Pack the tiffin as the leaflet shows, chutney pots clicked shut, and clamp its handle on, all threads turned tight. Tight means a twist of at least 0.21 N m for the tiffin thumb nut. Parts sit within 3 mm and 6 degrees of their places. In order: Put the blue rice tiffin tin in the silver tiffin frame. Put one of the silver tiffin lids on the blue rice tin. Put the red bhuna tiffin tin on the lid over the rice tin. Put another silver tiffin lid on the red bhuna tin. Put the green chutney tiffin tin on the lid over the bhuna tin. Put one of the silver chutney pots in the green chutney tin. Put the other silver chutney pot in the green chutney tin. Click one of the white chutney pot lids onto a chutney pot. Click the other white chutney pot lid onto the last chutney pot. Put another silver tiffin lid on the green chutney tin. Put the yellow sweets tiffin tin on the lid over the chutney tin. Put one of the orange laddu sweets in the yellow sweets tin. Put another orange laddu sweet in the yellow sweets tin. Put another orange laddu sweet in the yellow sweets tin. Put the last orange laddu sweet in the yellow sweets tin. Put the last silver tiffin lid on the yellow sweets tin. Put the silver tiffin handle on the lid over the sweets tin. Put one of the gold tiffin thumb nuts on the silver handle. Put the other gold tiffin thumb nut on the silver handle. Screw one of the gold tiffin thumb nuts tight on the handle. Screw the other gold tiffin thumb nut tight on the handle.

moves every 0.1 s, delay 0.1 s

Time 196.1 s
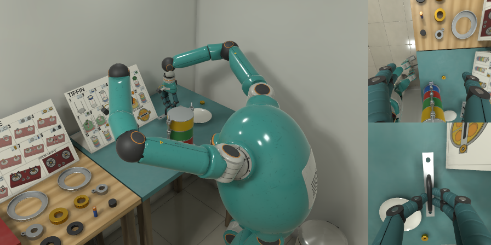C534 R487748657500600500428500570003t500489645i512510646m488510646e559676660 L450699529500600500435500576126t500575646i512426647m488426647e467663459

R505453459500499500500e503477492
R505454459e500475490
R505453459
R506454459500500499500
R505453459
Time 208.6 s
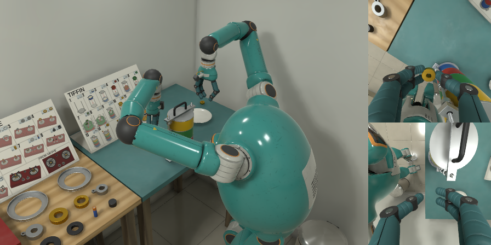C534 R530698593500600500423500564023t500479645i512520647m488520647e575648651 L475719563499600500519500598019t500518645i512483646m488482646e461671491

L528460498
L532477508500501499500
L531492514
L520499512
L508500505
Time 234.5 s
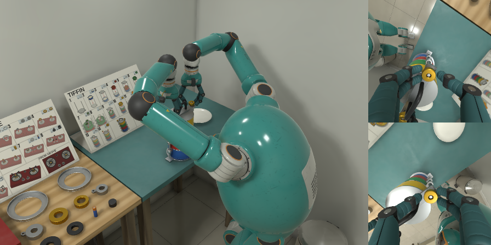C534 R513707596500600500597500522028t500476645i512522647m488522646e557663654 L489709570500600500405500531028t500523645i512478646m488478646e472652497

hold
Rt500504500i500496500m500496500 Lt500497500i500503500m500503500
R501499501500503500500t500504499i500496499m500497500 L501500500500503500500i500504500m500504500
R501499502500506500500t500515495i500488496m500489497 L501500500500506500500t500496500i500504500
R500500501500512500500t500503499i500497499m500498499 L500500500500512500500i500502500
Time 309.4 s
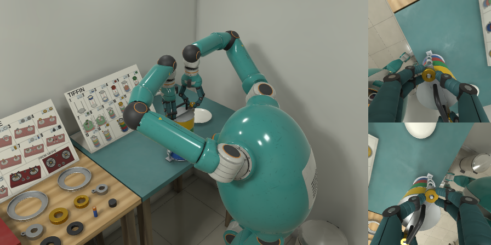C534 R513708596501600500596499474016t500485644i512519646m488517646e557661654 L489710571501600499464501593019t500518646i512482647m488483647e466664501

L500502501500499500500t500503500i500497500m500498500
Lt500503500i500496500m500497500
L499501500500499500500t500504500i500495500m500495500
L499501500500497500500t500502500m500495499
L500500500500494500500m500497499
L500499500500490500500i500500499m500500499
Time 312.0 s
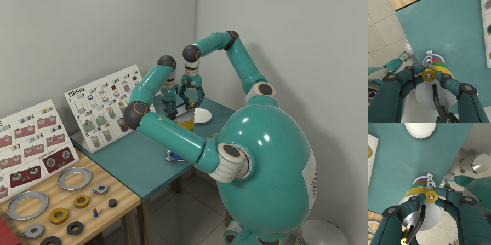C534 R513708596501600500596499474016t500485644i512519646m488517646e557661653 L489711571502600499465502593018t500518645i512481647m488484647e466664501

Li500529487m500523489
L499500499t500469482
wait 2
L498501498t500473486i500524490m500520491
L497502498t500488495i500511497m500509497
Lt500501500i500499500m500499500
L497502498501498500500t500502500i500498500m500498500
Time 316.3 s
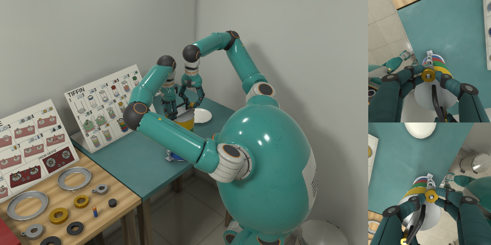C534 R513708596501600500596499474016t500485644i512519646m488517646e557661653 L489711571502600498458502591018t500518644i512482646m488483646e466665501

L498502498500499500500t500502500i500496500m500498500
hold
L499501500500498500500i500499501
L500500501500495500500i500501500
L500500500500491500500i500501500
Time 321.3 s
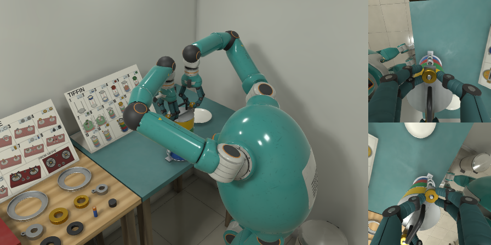C534 R513708595501600500596499473016t500485644i512519646m488517646e557661653 L489712570502600498433503574024t500521644i512478647m488482645e466665501

L500500500500498500500
Lt500498500m500502500
hold
Lt500502501i500508500m500498501
L499500500t500498500i500504499m500502500
Lt500485494i500512495m500511496
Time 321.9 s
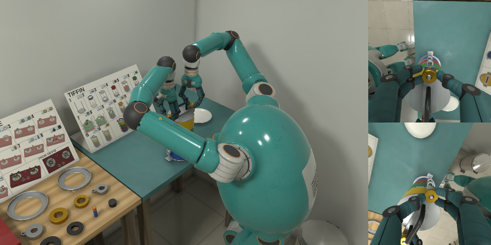C534 R513708595501600500596499473016t500485644i512519646m488517646e557661653 L489712570502600498429503571024t500521645i512479647m488482646e466664501

L499500500t500473488i500518492m500521492
L499500500500501500500t500479491i500514494m500517493
Lt500478490i500516494m500519493
L499499500500505500500t500475488i500518493m500521491
L499499500500516500500t500473486i500521491m500523490
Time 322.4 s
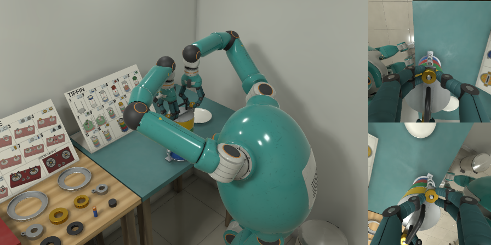C534 R513708595501600500596499473016t500485644i512519646m488517646e557661653 L489712570502600498430503572018t500518644i512484645m488483646e466664501

L500499500501524500500t500471485i500522491m500524489
L500500500501528500500
L499501499500525500500
L499500500500496500500i500524489m500520490
R500500500
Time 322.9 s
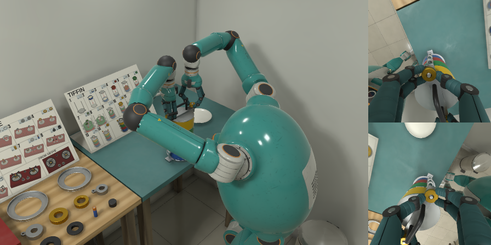C534 R513708595501600500596500473016t500484645i512519646m488516646e557661653 L490711571502600498463503593016t500518644i512482646m488488645e466667502

hold
Lm500517492
hold
L497501498t500478489i500520492m500514494
L496502497t500491497i500508498m500505498
L494504496t500501500i500499500m500499500
L494504496t500502500i500498500m500498500
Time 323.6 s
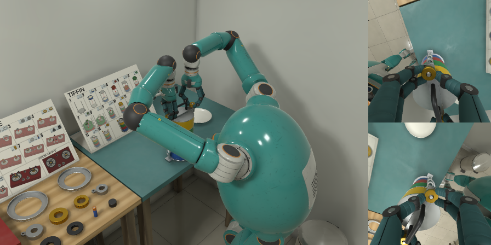C534 R513708595501600500596500473016t500484645i512519646m488516646e557661653 L490711571503600498453503588015t500517644i512482646m488488645e466666502

Lt500502500i500497500m500497500
L496503498500499500500
Li500499500
L499501500500498500500t500499499m500502499
L499500500500496500500
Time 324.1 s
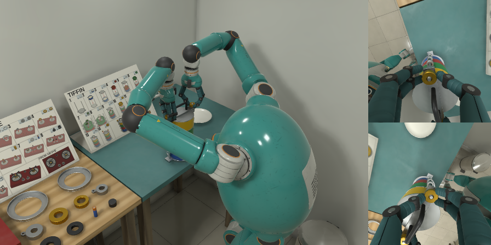C534 R513708595501600500596499473016t500484645i512519646m488516646e557661653 L488712570502600498452503588024t500521645i512479646m488482646e465667501

L499500500500493500500m500503499
L499500500500491501500
L500500500500490501500i500501500m500504499
L500500500500490500500
L499500500500489500500m500505498
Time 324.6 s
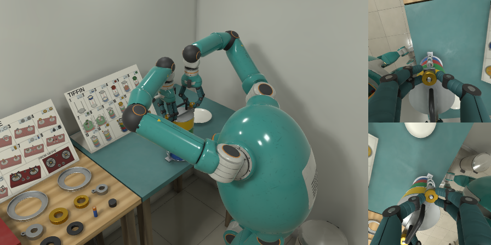C534 R513708595501600500596499473016t500484645i512519646m488516646e557661653 L488712570502600498440502580024t500521644i512479646m488482645e465666500

L499500501500490500500
L500500501500494500500m500506498
hold
hold
L500499502t500503501i500502500m500501500
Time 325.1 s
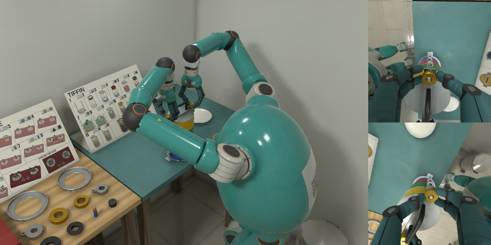C534 R513708595501600500596499473016t500484645i512519646m488516646e557661653 L488712570502600498430502571023t500521644i512479646m488482645e466665500

L501499503i500509501m500498501
Lt500491498i500507498m500507498
Lt500477491i500515494m500517494
Lt500469484i500522488m500524489
L500500501500502500500t500473486
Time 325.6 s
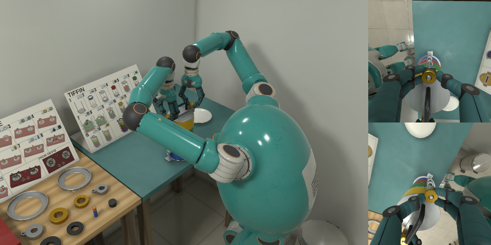C534 R513708595501600500596499473016t500484645i512519646m488516646e557661653 L488712570502600498430503571018t500518644i512483646m488483646e466665501

L500500501500512500500t500472485i500523490m500525489
L500499501500522500500i500522491
L499499501501527500500m500523490
L499500500501527500500t500471485
R500500500 L500500500500499500500
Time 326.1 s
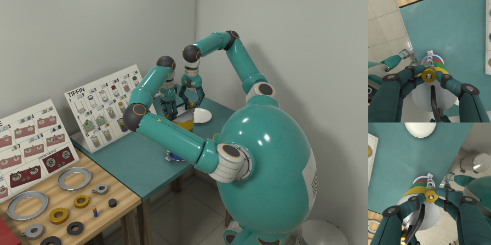C534 R513708595501600500596500473016t500484645i512518646m488516646e557661653 L489711571502600498457503590017t500518644i512483645m488486645e465667502

Li500525489m500519491
L498501499
hold
hold
L496502497t500475487i500522491m500517492
L495503496t500488495i500510497m500508497
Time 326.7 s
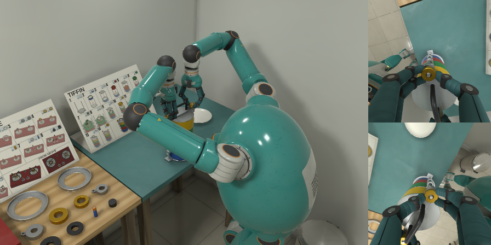C534 R513708595501600500596500473016t500484645i512518646m488516646e557661653 L489711571502600497452503588015t500517644i512483645m488487645e466667503

Lt500501500i500499500m500499500
Lt500502500i500498500m500498500
Lt500502500i500496501m500498500
L496503498500499500500i500497501
L498503499500498500500
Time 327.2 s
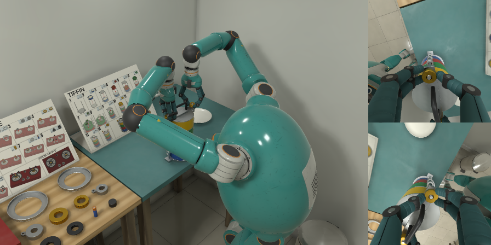C534 R513708595501600500596499473016t500484645i512519646m488516646e557661653 L488712570502600498452503587023t500521644i512480646m488483646e465667502

L499501499500498500500
L499500499500497500500m500502499
L499500500500495500500t500499499
L500500500500494500500m500503498
Rt500529484i500474488m500478491 L500500500500495500500
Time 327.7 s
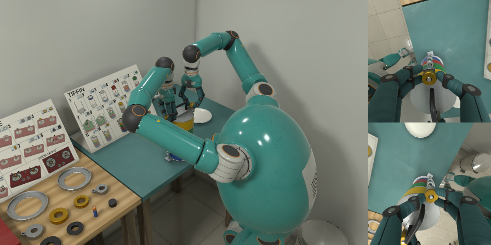C534 R513708595501600500596499473016t500484645i512519646m488516646e557661653 L488712570502600498446503584023t500521644i512479646m488482646e465667501

L500500500500495500500
L500500500500495500500m500504499
Lt500499500
Li500501500
Lm500504499
Lm500505499
Lt500503502i500503501m500499501
L500499502i500506501m500498501
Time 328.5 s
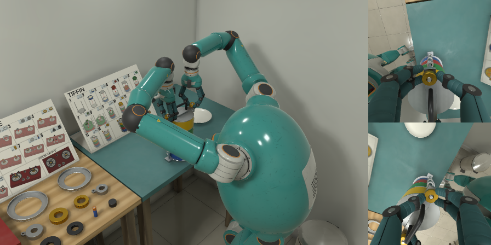C534 R513708595501600500596499473016t500484645i512519646m488516646e557661653 L488712570502600498440503580023t500521644i512480646m488483645e465667501

L501498503t500491497i500508497m500507498
L501499502t500477490i500517492m500517493
Lt500470484i500524488m500524489
Lt500473486m500522490
L499500501500501500500t500472486i500523491m500523490
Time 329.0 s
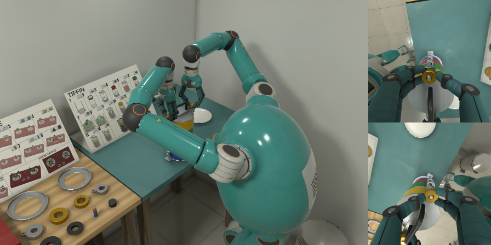C534 R513708595501600500596499473016t500484645i512519646m488516646e557661653 L488712571503600498440503580017t500518643i512484645m488484645e465666501

L499500501500506500500i500521492
L500500500501512500500
L499501500501513500500m500524489
L499501500501512500500
L499502500501509500500
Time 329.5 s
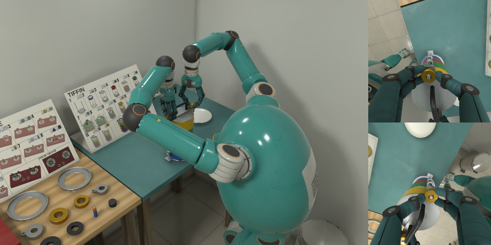C534 R513708595501600500596499473016t500484645i512519646m488516646e557661653 L489711571503600497452504588017t500518644i512483645m488485646e465667502

L498502499501506501500
L498502499500504501500
hold
hold
Rt500516493i500487495m500489496 L498502499501501500500t500485494i500512496m500511496
R500499501t500499500i500499500m500499500 L498501499t500501500i500501500m500501500
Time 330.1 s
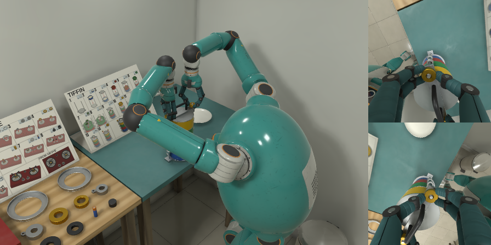C534 R513708595501600500596499473016t500484645i512519646m488516646e557661653 L489711571502600497458504591017t500518644i512483645m488486645e465667503

Rt500498500i500501500m500501500 Lt500502500i500499500m500499500
R499498501t500498500i500502500m500502500 L498500499t500502500i500497500m500498500
Rt500498500i500503500m500503500 Lt500503499i500495500m500497499
R499496500t500494500i500506500m500505500 L499497500m500497499
R500485500t500494500i500507500m500506499 L500485500t500502500
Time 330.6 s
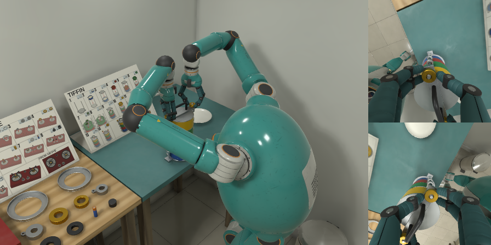C534 R513707595501600500596499473024t500480645i512522646m488521647e557661653 L488711571502600498459503591025t500522644i512480645m488482646e465667502

R502473500t500495500i500504500 L501473498t500499500e508480497
R513471502i500499500m500502500 L505471488e509472487
R525475504i500498500 L509475476t500501501i500498501m500496501
R535481505t500499500 L513482467t500503501
R538487505 L513488463i500498501m500496501
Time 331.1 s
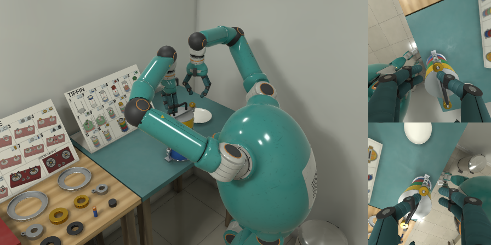C534 R521694596500600500596500474034t500474645i512525646m488525646e562656653 L491698563502600498459503591028t500523644i512477646m488479646e468658497

R535491505 L512490466t500502501
R529493504 L510493472i500499500m500498500
R517496503 L506496485t500501501
L501499496i500499500
hold
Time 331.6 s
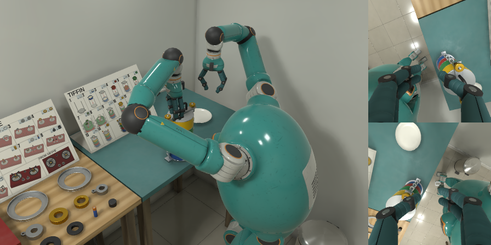C534 R536691598500600501596500474034t500474645i512525646m488525646e575656656 L496694549501600498459502591033t500526645i512475646m488475646e468655484

hold
R490502498i500501500 L497501510500492500500t500499500
R480505496t500504499i500497499m500497499e485498495 L493503520501484500500t500496499i500503500m500502500
R472507496t500501500i500498500m500498500 L490504527501479501500t500499500i500501500e504496517
R468508495500500501500t500505499i500496500m500496499 L488505530501476501500t500496499i500503500m500503500e506494520
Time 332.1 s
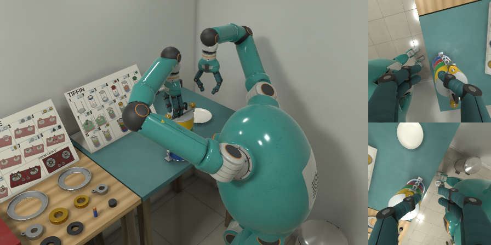C534 R530692597501600500596499474032t500475645i512524646m488524646e571656655 L494696555502600498445503583031t500524645i512476646m488476646e468655487

R468508494t500500501i500500501m500500501 L489504531501474502500t500501500i500500501m500501500e507494522
R470511494t500505499i500497499m500496499 L489509529501475502500i500500501e505499522
R479515496t500498501i500501501m500501501 L493513521501483501500i500499500m500499500e503501516
R488518498 L496517511501491501500
R496514499500500501500 L498514505
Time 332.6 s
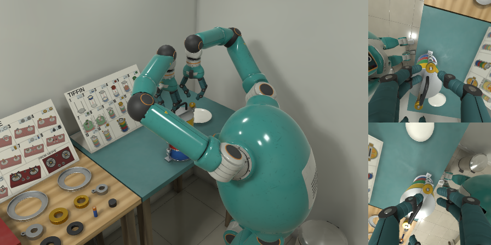C534 R515699595501600500596500473027t500478645i512523646m488522646e559656652 L488701570500600499416500555031t500524645i512477647m488477646e471654498

R499507499m500501500 L500507501
R500503500 L500503500
hold
hold
hold
R500505501 L500506500500500499500
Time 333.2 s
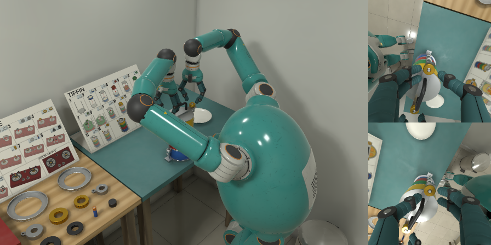C534 R514702594500600500596500473031t500476646i512524647m488523647e558658652 L488704570499600500416499554031t500525645i512476647m488476646e470655499

R500511503499499500500 L500511500
R500513502 L500513500
R500511501 L500512500
R501509500 L500509500
R500506500 L500505500
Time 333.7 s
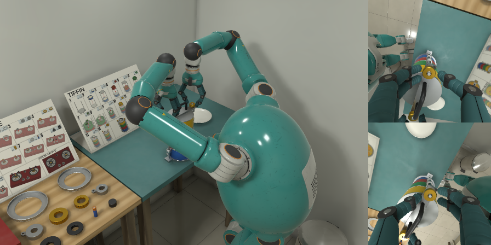C534 R514707595500600499597500474031t500476646i512524647m488523647e558661654 L488709570500600500416500554031t500525645i512476647m488476646e469658498

R500503500 L500503500
hold
hold
hold
Rt500505500i500494500m500495500 Lt500496500i500505500m500504500
hold
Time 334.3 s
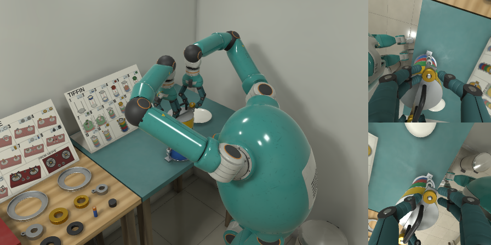C534 R514708595500600499597500474030t500476646i512524647m488523647e558661654 L488710570500600500416500554031t500525645i512476647m488477646e468658498

Rt500505500i500494500m500495500 Lt500496500i500505500m500504500
Rt500501500i500495500m500495500 Lt500496500i500505500m500504500
Rt500506498i500495498m500496499 Lt500496500i500504500m500504500
Rt500517493i500488495m500488496 Lt500501500i500501500m500501500
Rt500526487i500482491m500482492 Lt500489496i500509497m500508497
Rt500525488i500483492 Lt500477489i500518492m500517493
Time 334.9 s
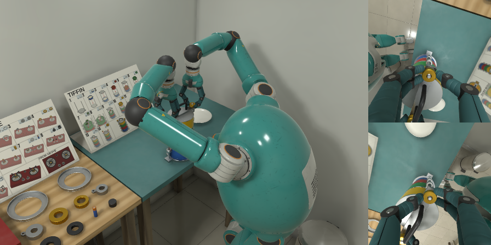C534 R514708595500600499597500474018t500481645i512516646m488517646e558661654 L488710570500600500416500554022t500521646i512482647m488481647e468658498

Ri500483493m500482493 Lt500471485i500523489m500522490
Rt500525488i500482493m500482492 Lt500473486i500521491
Rm500481492 Lm500523491
L501499501500500500500m500523490
hold
hold
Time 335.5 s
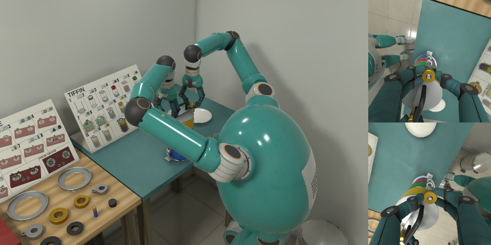C534 R514708595500600499597500474017t500482645i512515646m488517646e558661654 L488710570501600500416501554017t500518644i512485646m488482646e468659498

hold
hold
R501499500
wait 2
Rt500513495i500491497m500491497 Lt500486495i500510497m500512496
Rt500501500i500499500m500499500 Lt500501500i500501500m500501500
Rt500499500i500501500m500501500 Lt500502500i500499500m500498500
Rt500498500i500503500m500503500 Lt500502500i500498500m500497500
Rt500498500i500503500m500503500 Lt500501500m500497500
Li500499500
Rt500499499 Lt500501499i500499499
Li500500499
hold
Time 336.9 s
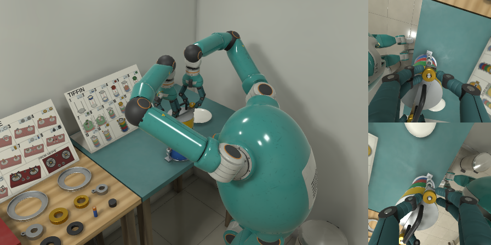C534 R514708595500600499597500474025t500477645i512519647m488520646e558661654 L488710570500600500416500554025t500522644i512481646m488478646e468658499

Ri500502500m500501500 Lt500499500
R500500499t500500501i500503500m500502500 L500499501
R500500498 L500498501
L501497501
Li500501499
Rt500499500
hold
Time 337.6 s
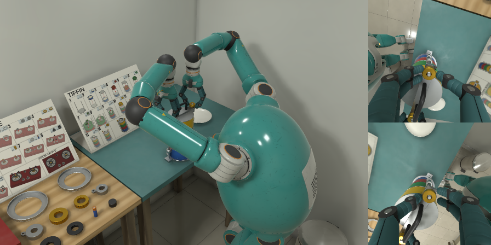C534 R514708595500600499597500474029t500476646i512522647m488522647e558661654 L488709571500600500416500554025t500521644i512481645m488478646e469658499

Li500502500
hold
Lt500499500
R499500500
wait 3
Rt500508500i500492500m500492500 Lt500502501i500499501m500508500
Rt500504499i500497499m500497499 Lt500497500i500502500m500504499
Rt500514495i500489497m500489497 Lt500488496i500509497m500509497
Rt500524488i500482492m500483492 Lt500484494i500512496m500509496
Rt500531483i500475489m500477490 Lt500483493i500514495m500511496
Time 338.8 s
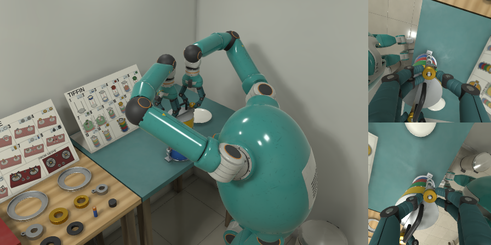C534 R514708595500600499597500474020t500480645i512518646m488517646e558661654 L488709571500600500416500554020t500520645i512481646m488483646e469658499

Rt500527486i500478491m500480492 Lt500481492i500517494m500513495
Rt500522490i500482493m500485495 Lt500480491i500518493m500515494
Rt500520491i500483494m500487495 Lt500477489i500520492m500517493
Rt500524489i500481493m500484494 Lt500474487i500522491m500519492
Rt500527487i500478491m500482492 Lt500471484i500524489m500521490
R501500500500503500500t500529484i500476489m500479490 L500500500500504500500m500520491
R501500500500509500500 L500500500500509500500
R501499500500511500500m500480491 L500500500500510500500t500472485
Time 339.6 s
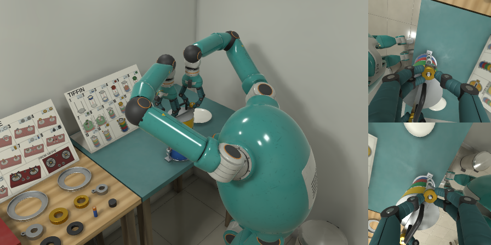C534 R514708595500600499596500471016t500482644i512517646m488514645e558661654 L488710571501600500418501557017t500517644i512482646m488485645e469658499

R501499500500508500500i500476489 L500500499500508500500
R501499500500505500500 L500500499500505501500
hold
hold
R500500501500498500500 L499500499500509500500
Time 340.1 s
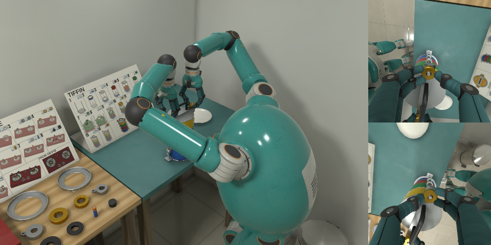C534 R514708595500600499592500462016t500482644i512517646m488514645e558661654 L489710571500600500424500565017t500517644i512482646m488486645e468659500

R500500500500495500500 L500500499500520500500i500526489m500518492
R500499500500494500500e501496498 L499500499499525500500
R501499501500495500500 L499500499499527500500
R501500501500497500500 L499500498500529500500
L498500498500529501500i500528487m500514493
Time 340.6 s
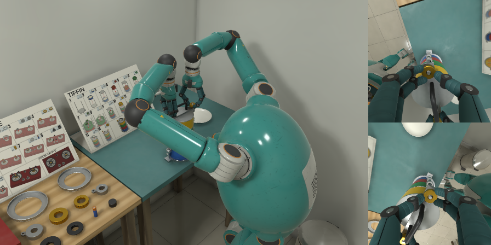C534 R514708594500600499596500471016t500482644i512517646m488514645e558660653 L489710571501600500456501590014t500517644i512481646m488490644e467661501

L497499498500528501500m500510495
L497499498500526500500i500529486m500507496
R501499502501500500500 L496500498500519500500i500530486m500503499
L496500498500511501500i500531485m500497502
L496500498500505501500t500476487i500529487m500504498
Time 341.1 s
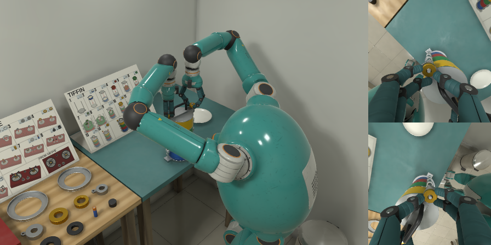C534 R514708594500600499596500471016t500482644i512517646m488514645e558660653 L490709571501600500498500600009t500515643i512480646m488498640e466665501

hold
hold
L500500500500500500500
hold
Lt500475487i500532485m500503499
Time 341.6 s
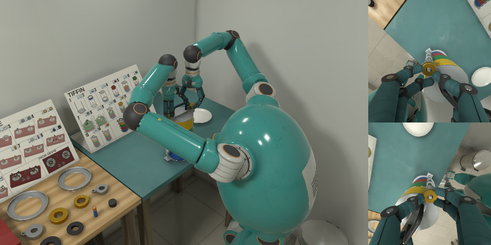C534 R514708594500600499596500471016t500482644i512517646m488514645e558660653 L490709571501600501501499600006t500513642i512479647m488502638e466665502

hold
Lt500479489i500530487
L497503500
Lt500483492i500523491m500503499
L495504499t500495498i500509498m500501500
L494504498498498501500t500501500i500500499m500499500
Lt500503500i500498500m500498500
